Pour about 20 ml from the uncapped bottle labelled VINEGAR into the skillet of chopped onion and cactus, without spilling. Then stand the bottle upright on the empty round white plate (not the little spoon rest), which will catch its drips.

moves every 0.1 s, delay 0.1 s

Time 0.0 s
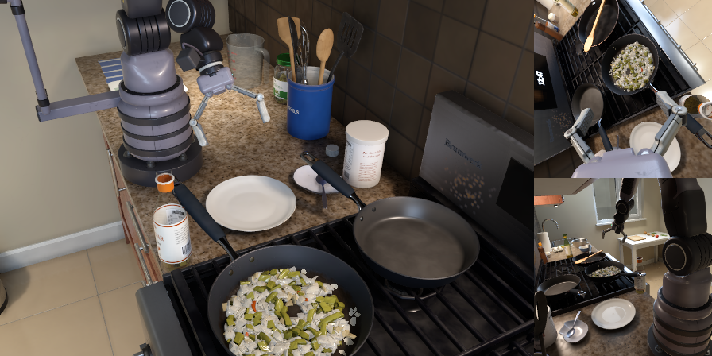C535 R489603425535578449406530482092

hold
R499498499500502500500
R497496498501505499500
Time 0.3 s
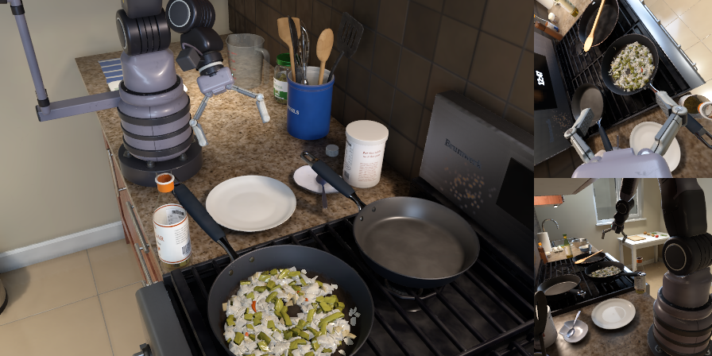C535 R489603425535578448406530483092

R493492496503511498500
R488489495505517497500
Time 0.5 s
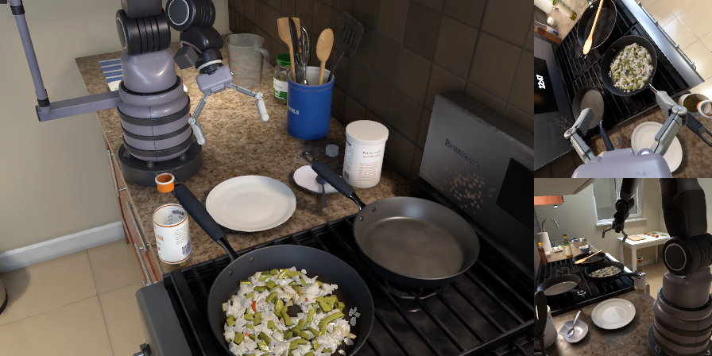C535 R487601423531579447406533494092

R484486495507524495500
R481483495509529493500
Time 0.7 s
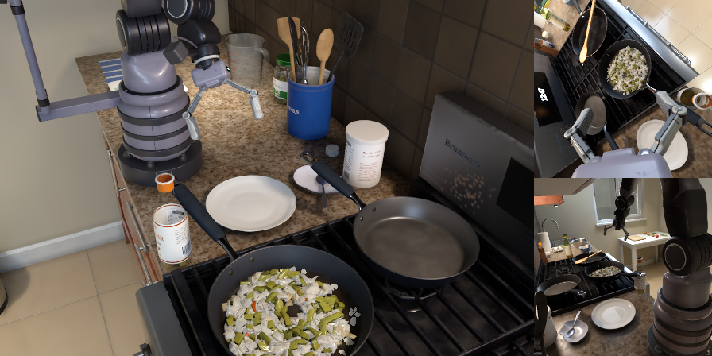C535 R485598423526580446407535507092

R479483497512533491500
R479485500513535489500
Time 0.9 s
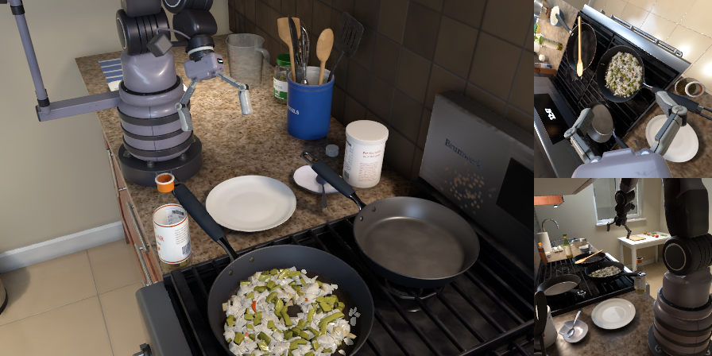C535 R479594422517584449417541539092

R481489503514534489500
R482491504514534488500
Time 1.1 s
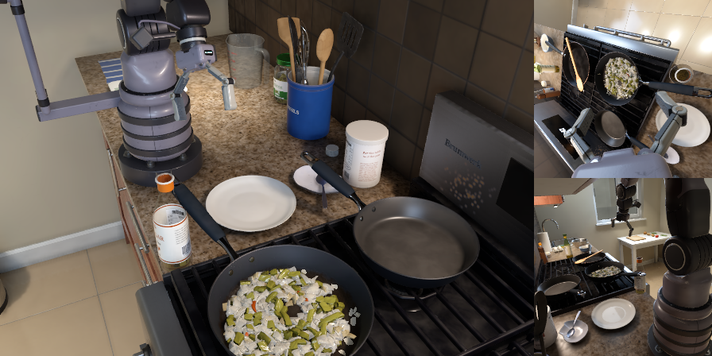C535 R476592423513587452429542556092

R484493505515534488500
R486496506516533488500
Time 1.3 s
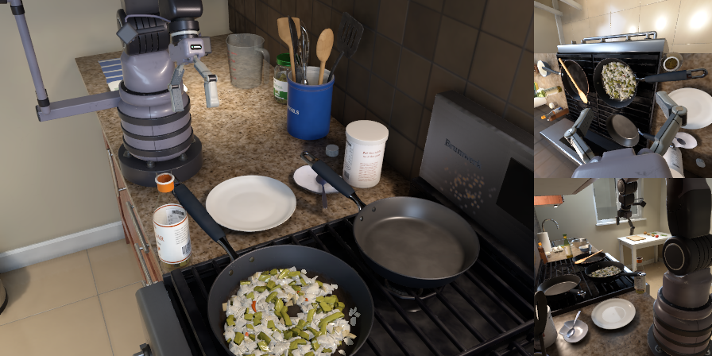C535 R473591424510591459449541576092

R487498506516532487500
R488499506517532487500
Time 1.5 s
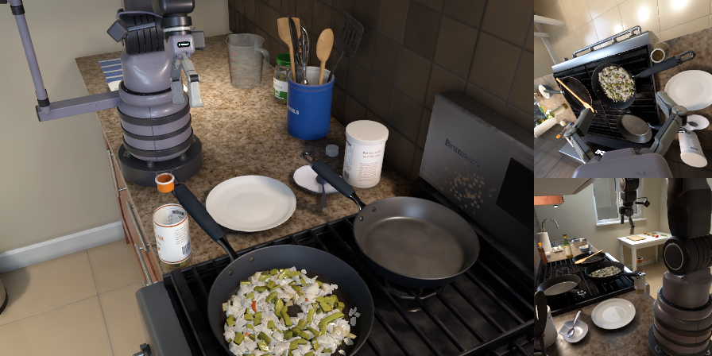C535 R470590425510594467473534590092

R489501504517532487500
R490503503517532488500
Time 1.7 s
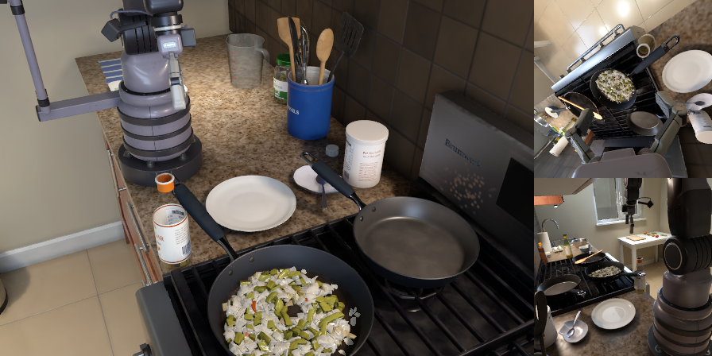C535 R468590426513596476498524597092

R490505501518533488500
R490506499518532488500
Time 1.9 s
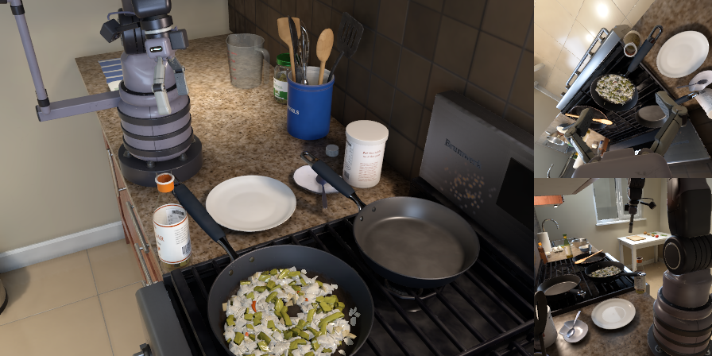C535 R466591427517597485523511597092

R489507498518532488500
R488509496518531489500
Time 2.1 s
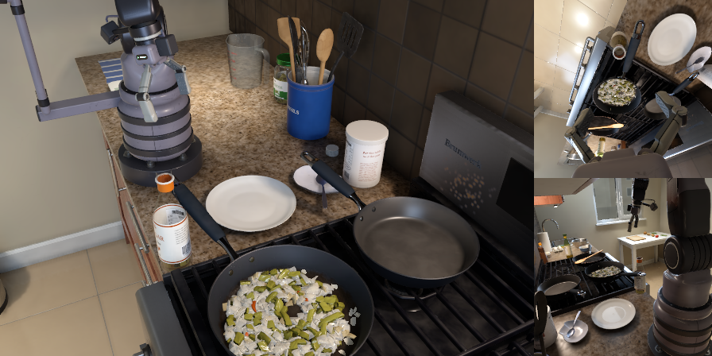C535 R463593426523597493546495589092

R486511494518531489500
R484513493519532489500
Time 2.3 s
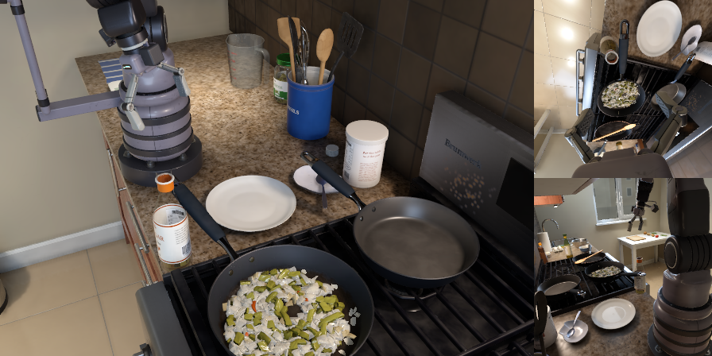C535 R460595425531595500563480575092

R483515491519532489500
R481517491519531490500
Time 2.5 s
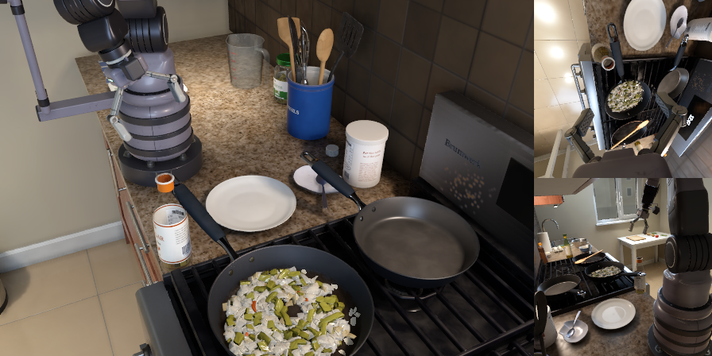C535 R457598423539592505577464553092

R479520491519531490500
R477522490520532490500
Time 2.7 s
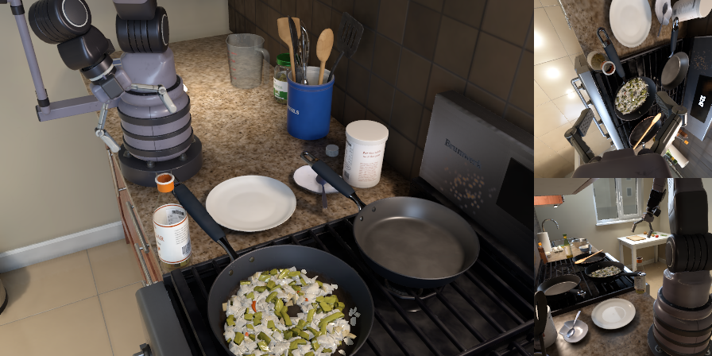C535 R452602421547588508583453529092

R474525491520532490500
R473526493520531489500
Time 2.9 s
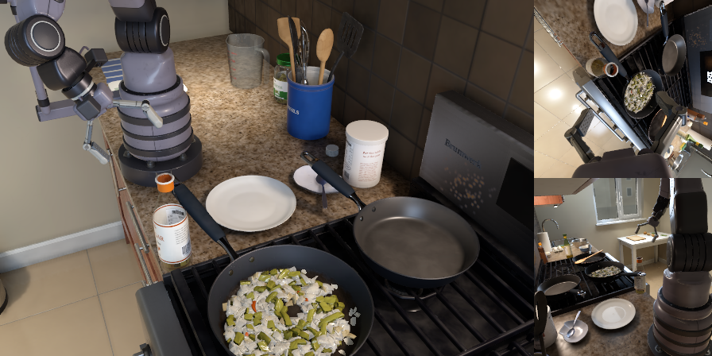C535 R447607419556583509583444501092

R472528494520531489500
R471531496521530489500
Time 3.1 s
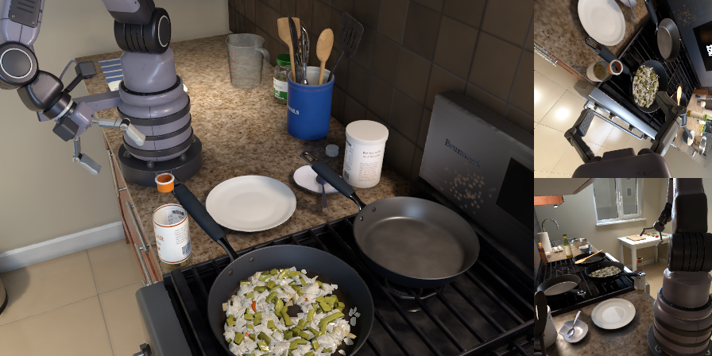C535 R441613418564576507575439474092

R471533499521530489500
R471535501521530489500
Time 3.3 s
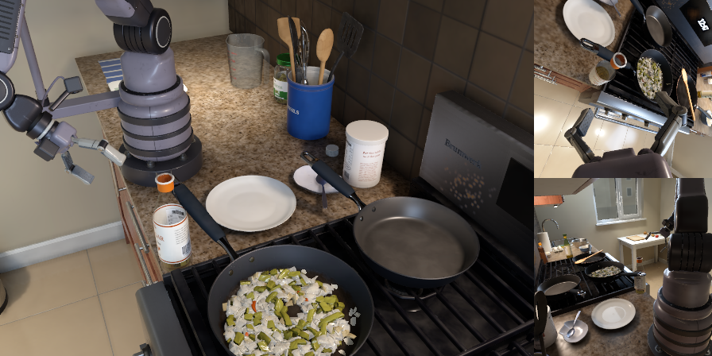C535 R435620418572570503561439449092

R473535505521529488500
R476536508521529487500
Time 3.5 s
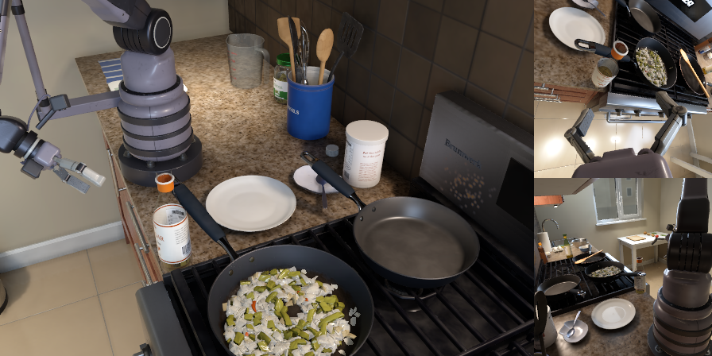C535 R429627418578563497543444429092

R482535511521529486500
R487535514522528485500
